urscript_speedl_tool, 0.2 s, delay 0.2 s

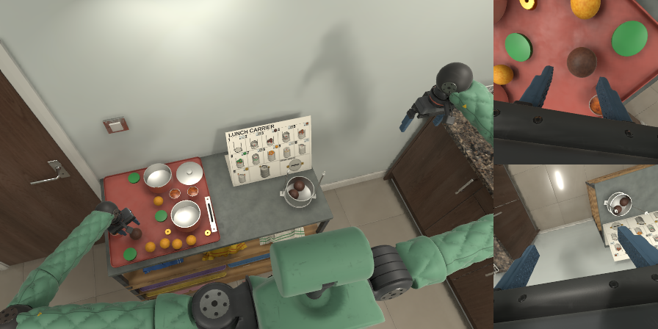R 590 917 698, 0 100 0, -97 0 -23, 110. L -464 1505 553, 19 98 7, -76 19 -62, 61. Base. Camera 1611, 3 86 51, 100 -3 0

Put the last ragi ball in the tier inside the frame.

speedl(in_tool([0.001, -0.002, 0.000, 0.00, 0.00, 0.00]), a=5) # right
rq_move(0) # right
speedl(in_tool([0.000, 0.000, 0.000, 0.00, 0.00, 0.00]), a=5) # left
rq_move(114) # left
set_base([0.000, 0.000, 0.00])
